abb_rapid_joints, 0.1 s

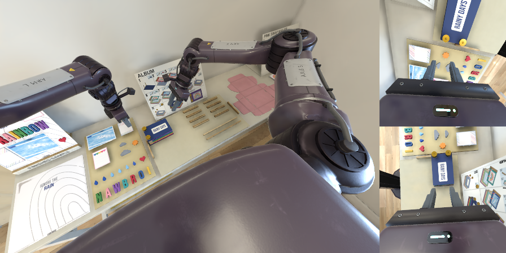R joints 94 51 -106 88 -57 26 42, 539 -182 197, 0 50 -87, 100 0 0, 34. L joints 99 8 -114 66 -72 17 -115, 573 50 182, 0 0 -100, -99 -11 0, 34. Torso joints 803. Base. Head -31 58. Camera 117 -37 700, 45 -27 -85, -51 -86 0
T_ROB_R: MoveAbsJ [94.3,50.9,-106.4,88.1,-57.1,26.0,42.2], vmax, fine, tool0;
T_ROB_R: g_MoveTo 34.3;
T_ROB_L: MoveAbsJ [99.0,8.1,-114.5,65.9,-71.7,17.1,-114.6], vmax, fine, tool0;
T_ROB_L: g_MoveTo 34.2;
Set_torso [803.5];
Set_base [0.0,0.0,0.0];
Set_head [-30.8,58.0];

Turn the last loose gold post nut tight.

T_ROB_R: MoveAbsJ [94.1,50.9,-106.5,87.8,-57.0,26.1,42.0], vmax, fine, tool0;
T_ROB_L: MoveAbsJ [100.5,10.4,-113.5,67.5,-73.6,17.7,-109.9], vmax, fine, tool0;
Set_torso [804.4];
Set_base [0.2,-0.1,0.0];
